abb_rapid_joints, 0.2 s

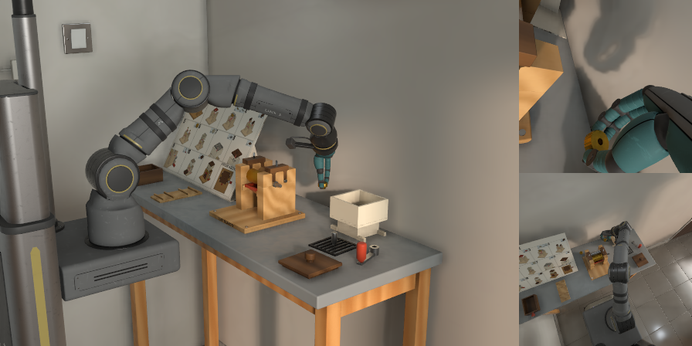R joints 4 42 -33 73 62 69 -93, 575 -133 100, 0 -1 -100, 76 65 0, 18, tips 13 23 104, 20 53 105, 6 54 105. Torso joints 459. Base. Camera -492 -1412 610, 54 79 -28, 83 -56 -1
MoveAbsJ [4.4,42.2,-33.4,72.6,62.1,68.5,-92.8], vmax, fine, tool0;
g_MoveTo 17.8;
Set_thumb [12.7,23.2,104.1];
Set_index [19.9,53.3,105.1];
Set_middle [5.7,54.0,105.0];
Set_torso [459.5];
Set_base [0.0,0.0,0.0];

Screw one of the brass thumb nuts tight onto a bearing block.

MoveAbsJ [8.8,45.4,-34.1,54.7,60.6,85.4,-91.0], vmax, fine, tool0;
g_MoveTo 3.2;
Set_thumb [13.7,34.8,101.2];
Set_index [18.8,46.8,103.2];
Set_middle [5.4,47.5,102.6];
Set_torso [460.3];
Set_base [0.1,-0.1,0.0];
